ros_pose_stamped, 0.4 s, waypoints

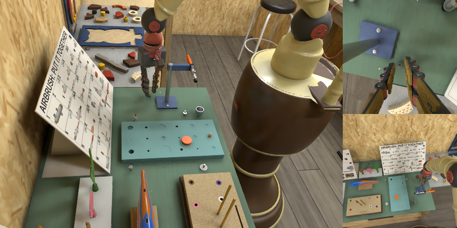R 576 4 42, 0 0 -100, 94 34 0, 21. Base. Camera 634 854 713, -13 -72 -68, -99 9 10
pose: {position: {x: 0.5757, y: 0.0041, z: 0.0422}, orientation: {x: -0.575, y: -0.818, z: -0.001, w: 0.000}}
gripper: {position: 0.0210}
base: {forward: 0.0000, left: 0.0000, turn_left: 0.000}

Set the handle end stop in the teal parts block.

pose: {position: {x: 0.5753, y: 0.0025, z: 0.0222}, orientation: {x: -0.575, y: -0.818, z: -0.001, w: 0.001}}
base: {forward: 0.0000, left: -0.0001, turn_left: 0.000}
